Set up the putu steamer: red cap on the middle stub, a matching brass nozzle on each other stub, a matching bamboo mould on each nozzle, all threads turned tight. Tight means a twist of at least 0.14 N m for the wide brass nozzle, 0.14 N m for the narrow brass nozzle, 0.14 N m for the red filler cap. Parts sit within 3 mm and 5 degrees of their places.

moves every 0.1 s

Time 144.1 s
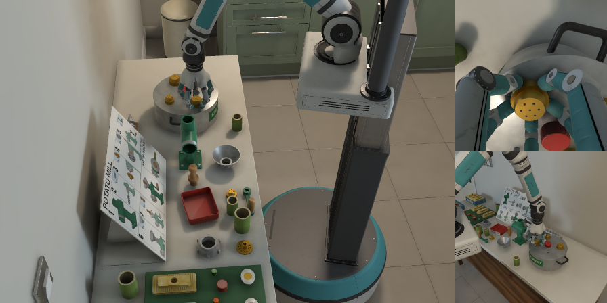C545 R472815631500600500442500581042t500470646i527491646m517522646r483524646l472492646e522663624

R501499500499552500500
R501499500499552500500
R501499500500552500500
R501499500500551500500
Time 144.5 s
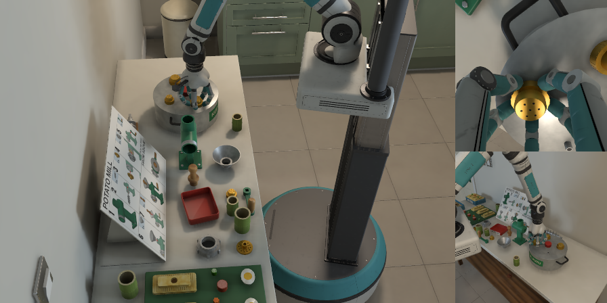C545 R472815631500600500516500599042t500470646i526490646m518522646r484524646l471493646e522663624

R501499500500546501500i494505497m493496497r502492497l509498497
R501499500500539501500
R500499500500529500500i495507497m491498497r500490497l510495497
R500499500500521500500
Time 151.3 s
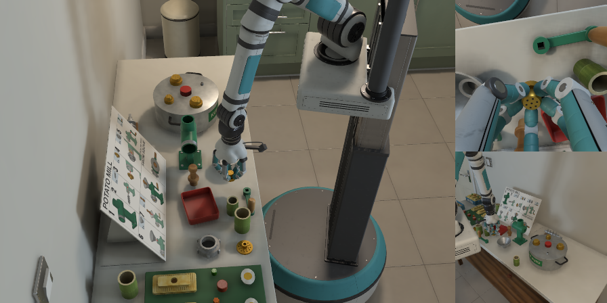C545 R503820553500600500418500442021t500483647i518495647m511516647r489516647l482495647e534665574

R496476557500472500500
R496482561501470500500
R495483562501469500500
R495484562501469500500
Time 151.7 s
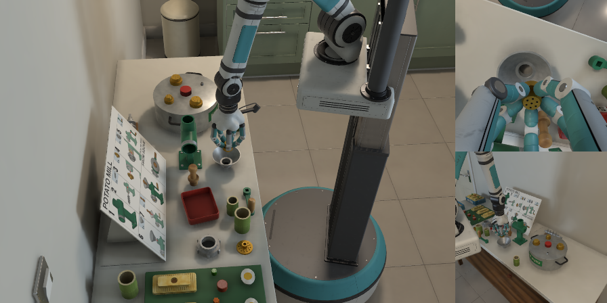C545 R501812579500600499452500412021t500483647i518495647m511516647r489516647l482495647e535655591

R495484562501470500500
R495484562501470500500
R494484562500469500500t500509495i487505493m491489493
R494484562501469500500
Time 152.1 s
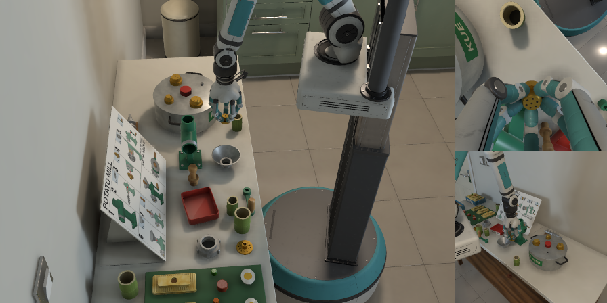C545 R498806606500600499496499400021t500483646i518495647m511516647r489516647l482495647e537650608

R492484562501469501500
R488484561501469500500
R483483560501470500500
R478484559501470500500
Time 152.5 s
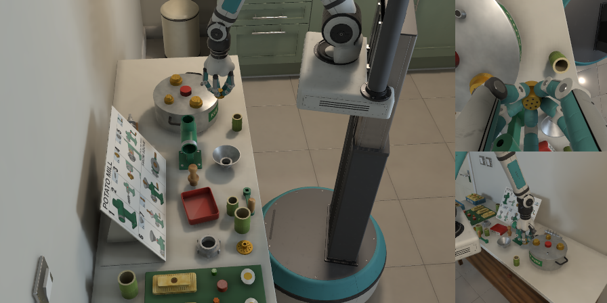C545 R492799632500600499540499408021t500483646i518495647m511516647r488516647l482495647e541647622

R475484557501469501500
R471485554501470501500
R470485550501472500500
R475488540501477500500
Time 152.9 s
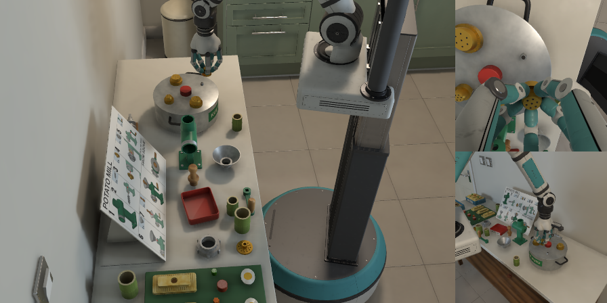C545 R481793652500600499572500431021t500483646i518495647m511516647r488516647l482495647e540650632

R482491528501483500500
R491495515500490500500i488504494r509489493l512505494
hold
R501499500501500501500
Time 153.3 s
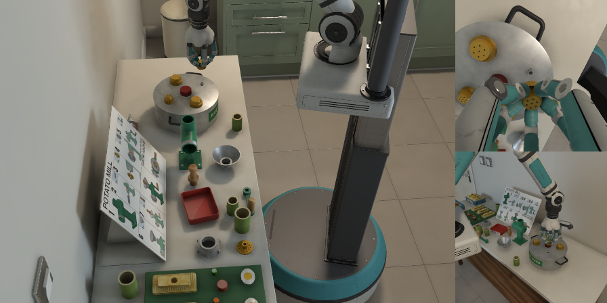C545 R476791660500600499583499444022t500483646i518495647m511517647r489516647l482495647e538652635

hold
hold
R501505500
R501513499
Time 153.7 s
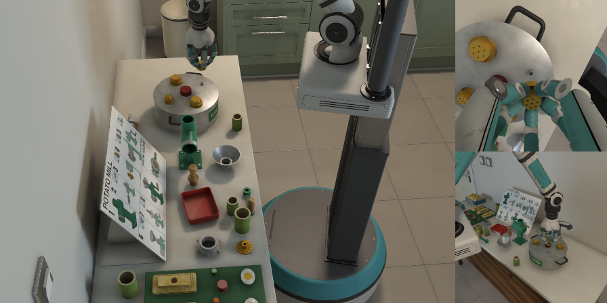C545 R476792660500600500583500443022t500483646i518495647m511517647r489516647l482495647e538652635

R501523499
R501529499
R501527499
R501522500
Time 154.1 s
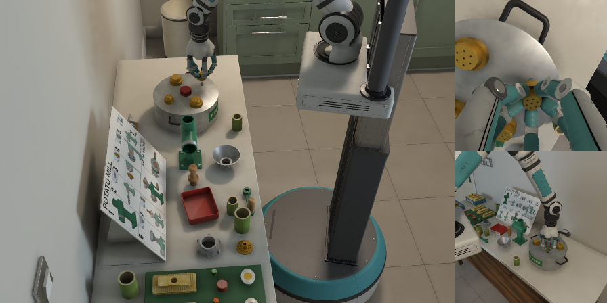C545 R476804659500600500582500443022t500483646i518495647m511517647r489516647l482495647e531658637

R501515500
R501510500500501500500
R501506500500503500500
R501504501500506500500
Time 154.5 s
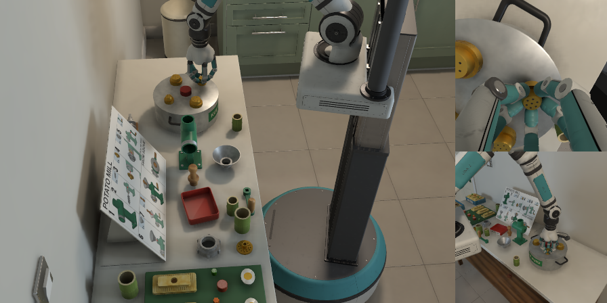C545 R476809659500600500581500441022t500483646i518495647m511517647r489516647l482495647e528661638

R501503501500513500500
R502503500500520501500i489504494m490488492r510489492l512505493
R502502500500533501500r509489493
R502502500500546500500
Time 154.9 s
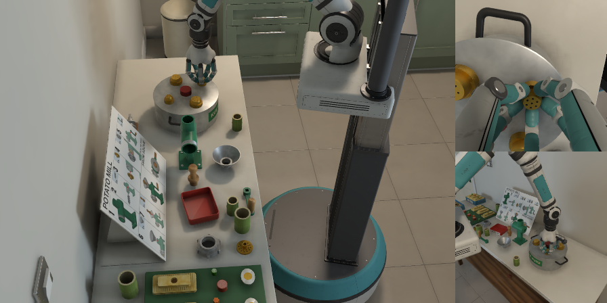C545 R476810659500600500559500419022t500483646i518495647m512516647r489516647l482496647e528662639

R502502500499552500500
R502502500499553500500
R502502500500553500500
R502501500500553500500
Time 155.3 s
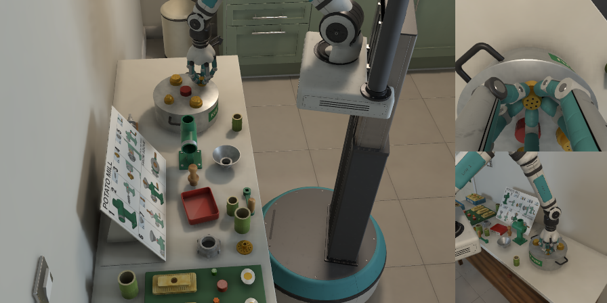C545 R476810659500600500485500401022t500483646i518495647m512516647r489516647l482496647e528662639

R502501499500553500500
R502501499500553500500i489506494r508488492l511504493
R502501499500553500500
R502501499500553500500
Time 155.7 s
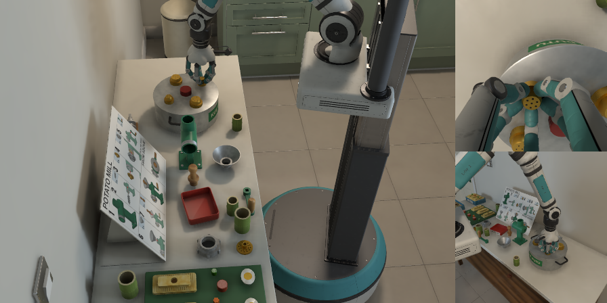C545 R477810659500600500414500449022t500483646i518495647m511516647r489516647l482495647e528662639

R501501499500553500500
R501501499500553500500i490506494r509489493l512504493
R501501499500553500500
R501501499500553500500
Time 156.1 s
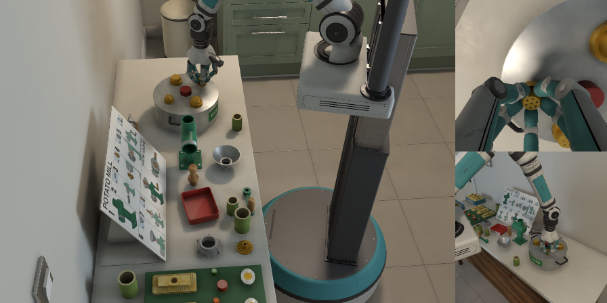C545 R477810659500600500403500526021t500483646i518495647m511516647r488516647l482495647e528662639

R501501499500553500500
R501501499500553500500
R501501499499553500500
R501501499499553500500
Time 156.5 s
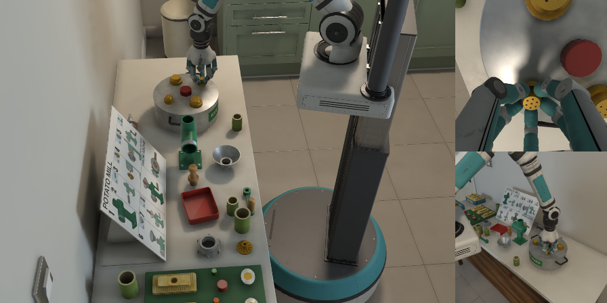C545 R477810659499600500451500587022t500483646i518495647m511516647r488516647l482495647e528662639

R500500500499553499500
R500500500499553499500
R501500500500553500500
R501500500500552500500
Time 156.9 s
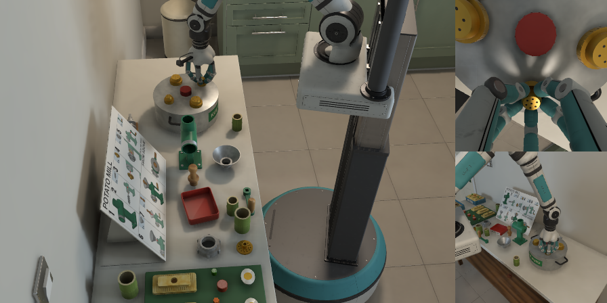C545 R476810659500600500518500598022t500483646i518495647m511516647r488516647l482495647e528662638

R501500500500552500500
R501500500500553500500i491505495m489488492l512505494
R501500500500553500500
R501500500499552501500
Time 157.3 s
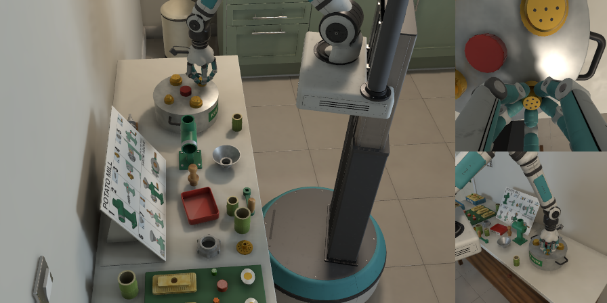C545 R476810659500600500588499548022t500483646i518495647m511517647r489516647l482495647e527662638

R501500500499552501500
R501500501500553500500
R501500500500543500500
R501500500500522500500
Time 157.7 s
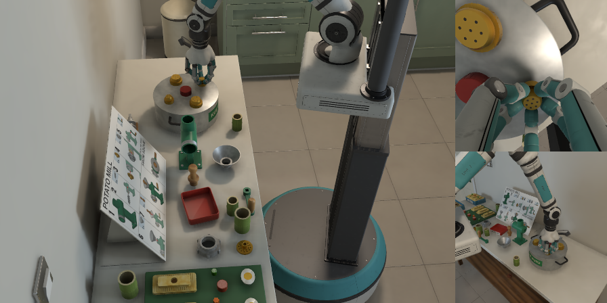C545 R476810659500600500599500483022t500483646i518495647m511516647r489516647l482495647e527662639

Rm489488491r510488492
hold
hold
R501500500500498501500t500505497i495503497m494493495r506494496l506503497
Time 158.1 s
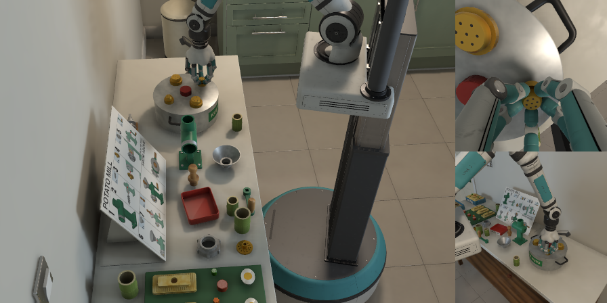C545 R476810659500600500598500482022t500483646i518496647m511517647r489516647l482495647e527662639

R501500500500496501500t500501500i499500500m499499500r501499500l501500500
R501500500500495500500t500499500i501500500m501500500r500501500l499500500
R501500500500494500500i501499500m501501500r499501500
R501500500500491500500t500499500i501499500l498500500
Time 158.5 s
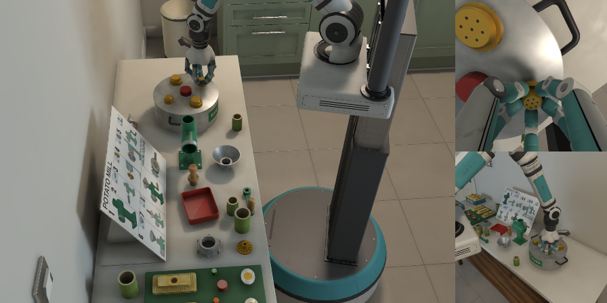C545 R476810659500600500599500490025t500482647i519495647m512518647r488517647l481495647e527662639

R501500500500485500500t500499500i501499500m501501500r499501500
R501500500500470500500t500495500i504498500m503504500r498504500l495499500
R501500500499456500500t500490499i509496499m506507499r496506499l493497499
R501499499499449500500t500489500i510496500m507507500r494508500l491496500
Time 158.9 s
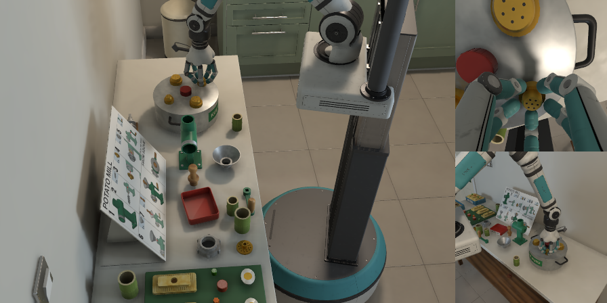C545 R476811659501600500592500540036t500474646i525493647m515522646r485521646l476493646e527662639

R501499500500447501500t500493500i507497500m504504500r496505500
R501499500500447501500i503498500l496498500
R502499500500447500500
R502499500500447500500
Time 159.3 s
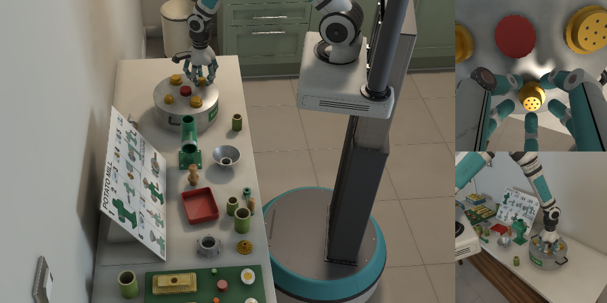C545 R476811659500600500535500594045t500470647i529490647m518525647r482525647l471491647e527662639

R502499500500448500500
R501499500500448500500
R501499500500447500500
R501500501500447500500
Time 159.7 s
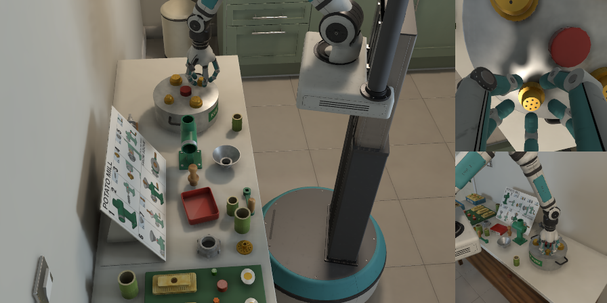C545 R476811659500600500458500591045t500470647i529490647m518525647r482525647l471491646e527662638

R501500501500447500500
R501500501500447500500
R502501500500448500500
R502501500500448500500
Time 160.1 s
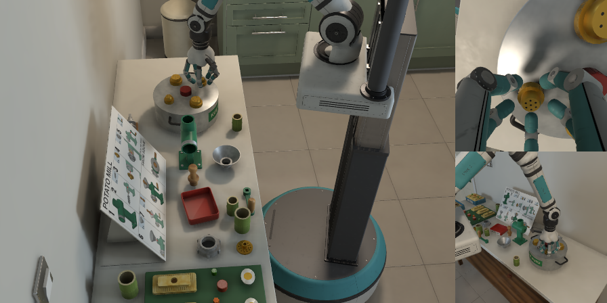C545 R477811659500600500406500534045t500470647i529490647m518525647r482525647l471491646e527662639

R501501501500447500500
R500500501500447500500
R501500501500447500500
R501501500500447500500
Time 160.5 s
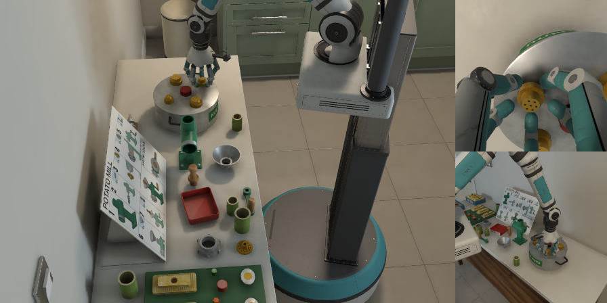C545 R476812659500600500406500465045t500470647i529490647m518525647r482525647l471491646e527663639

R501501500500448500500
R501500500500448500500
R501500501500447500500
R501501500500447500500
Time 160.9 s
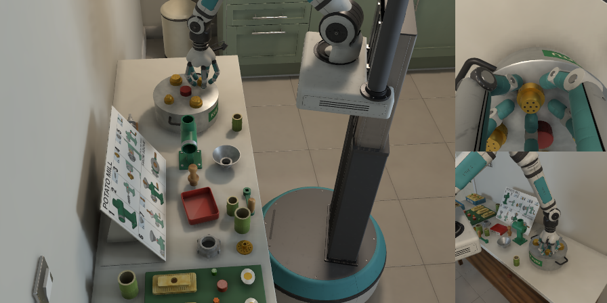C545 R476812659500600500469500405045t500470647i529490647m518525647r482525647l471491646e527663639

R501501500500447500500
R501501500500447500500
R501501500500448500500
R501501500500448500500
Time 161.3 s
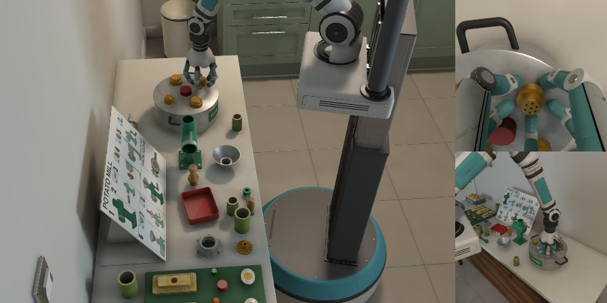C545 R476813659501600500546500411045t500470647i529490647m518525647r482525647l471491646e526664639

R501500500500447501500
R501500500500457501500
R501500501500478500500
hold
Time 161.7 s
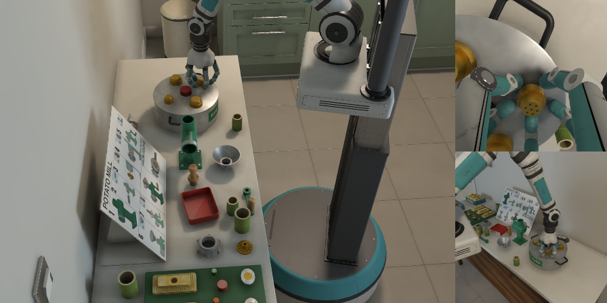C545 R476814659500600500583500444045t500470647i529490647m518525647r482525647l471491646e526664639

hold
hold
R501499500500502500500t500503500i497501500m498497500r502497500l503501500
R501499500500504500500t500505500i495502500m497496500r503496500l504501500
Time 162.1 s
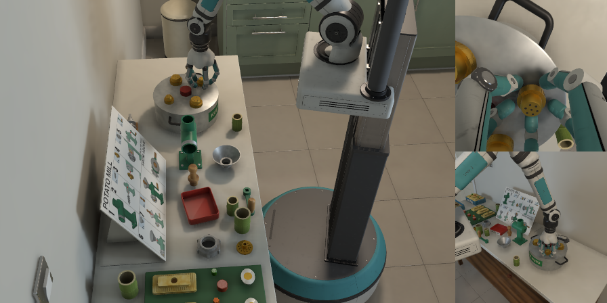C545 R476814659500600500582500442042t500471647i528491647m517524647r483524647l472491647e526664639

R501499500500505500500t500505500m497496500r503496500l504501500
R502499500500505500500t500505500i495502500m497495500r503495500l505501500
R501499500500505500500t500505500i495502500m497496500r503495500l505501500
R501499500500508500500t500503500i495502500m497495500r503495500l505502500
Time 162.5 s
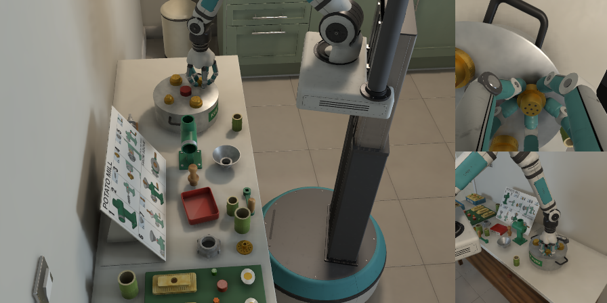C545 R476813659500600500577500436032t500476647i523492647m514520647r486519647l477492647e526664639

R501500500500524500500t500499500i499500500m499499500r502498500l505502500
R501500500500542501500t500503499i495502498m497496498r502496498l503501499
R501500500500550501500t500507496i491503495m494493495r505493495l507502495
R502500500499552500500t500511495i486505493m491489493r507489493l512503493
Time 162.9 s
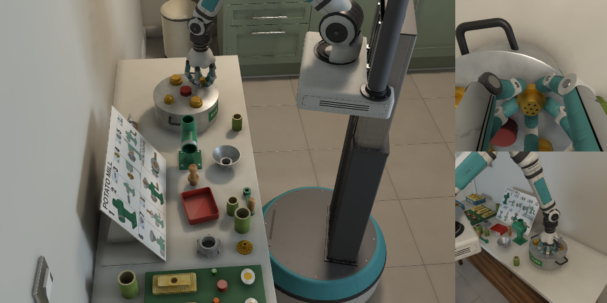C545 R476814659500600500525500403029t500477647i522492647m514518647r487518647l478493646e526664639

R501500500499552500500i487506493
R501499500500552500500
R501499500500552500500m493490494
R501499500500552500500
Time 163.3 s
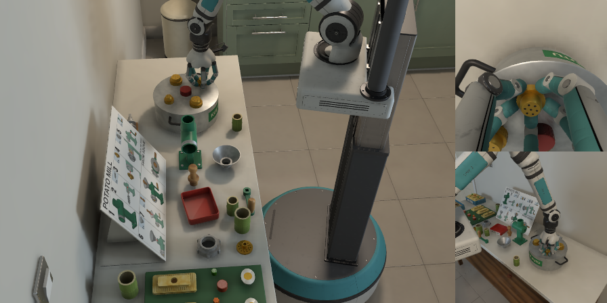C545 R476814659500600500449500414029t500477646i522492647m513518647r487518646l478493646e526664639

R501499500500552500500
R501499500500552500500
R501499500499552500500
R501499499499552500500
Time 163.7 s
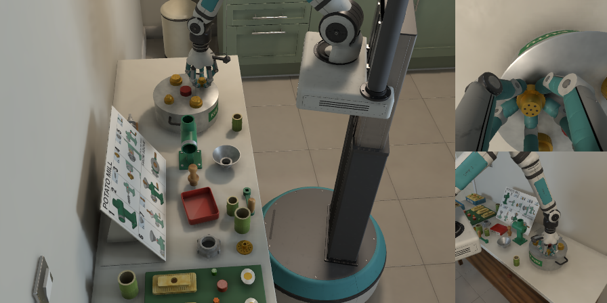C545 R476814659500600500403500475029t500477646i522493647m513518647r487518646l478493646e526664639

R502499499500552500500
R502499499500552500500
R501499499500552500500
R501499500500552500500
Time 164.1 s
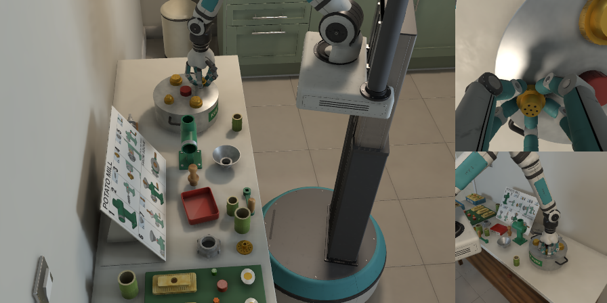C545 R476814659500600500414500550029t500478646i522493646m513519647r487518647l478493646e526664639

R501500500500552500500
R501500499500552500500
R501499499499552500500
R501499500499552500500m494488494r507489494l512503494
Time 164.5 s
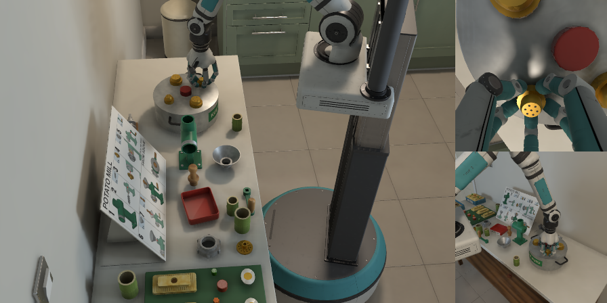C545 R476814659500600499474501597029t500478646i522493646m513519647r487518647l478493646e526664639

R501500500500552500500
R501500499500552500500
R501499499500552500500
R501500500500552500500
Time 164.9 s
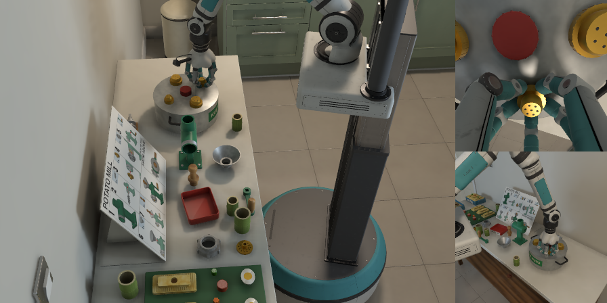C545 R476814659500600500550500587029t500478646i522493646m513519647r487518647l478493646e526664639

R501500500500551500500
R501499500500552500500
R501500500500552500500
R501500500500552500500
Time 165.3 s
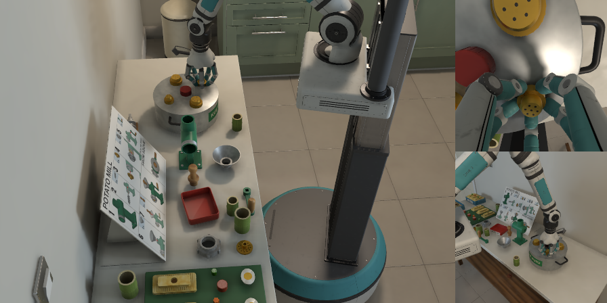C545 R476814659500600500596500526029t500478646i522493646m513519647r487518646l478493646e526664640

R501500500500552500500
R501500500500538500500
R501500500500517500500
hold
